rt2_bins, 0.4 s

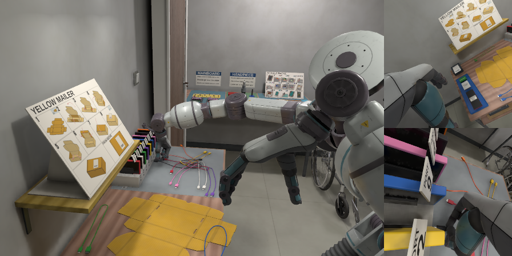R 867 -560 28, 16 40 -90, -48 -77 -42, 0, tips 22 52 132, 28 65 136, 9 56 78. L 458 449 479, 0 0 -100, -100 0 0, 119, tips 21 14 152, 30 -130 154, 6 -130 154. Base. Camera 566 998 825, 7 -94 -35, -100 -8 2

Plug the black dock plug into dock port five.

0 126 129 122 149 114 129 255 128 129 128 128 127 127 128 128 128 128 128 128 128 128 128 0 128 128 128 128 128 128 128 128 128 128 128 128
